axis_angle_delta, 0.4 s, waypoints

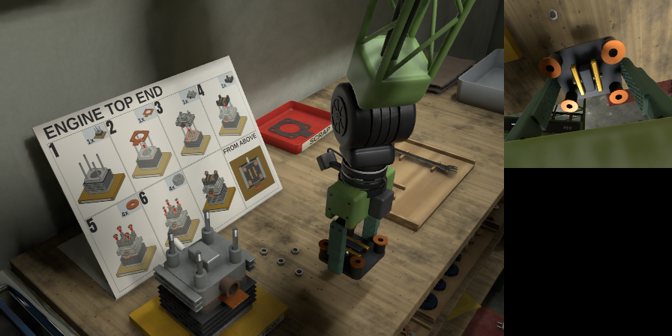R 529 -118 78, 0 0 -100, 35 -94 0, 85. Base. Camera 66 285 614, 76 -37 -54, -44 -90 -1

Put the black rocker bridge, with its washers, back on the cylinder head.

position: 1.5 9.2 12.0; rotation: -0.34 -0.08 -0.94 0.6; gripper: 7.6
base: 0.0 0.0 0.0
